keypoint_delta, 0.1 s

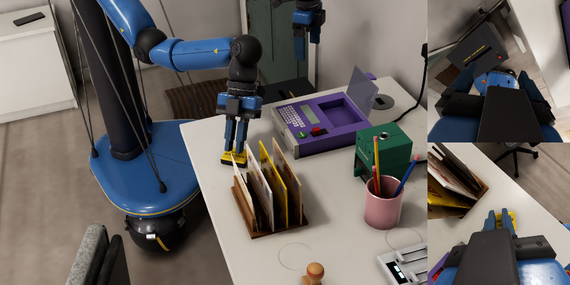R -33 780 986, -20 85 -49, -92 1 39, 16. L 189 744 1366, 0 100 0, -51 0 -86, 94. Camera 1577, -6 61 79, 99 10 0

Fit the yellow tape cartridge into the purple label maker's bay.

R510493531535501484462501516 L499500502501500500501500500
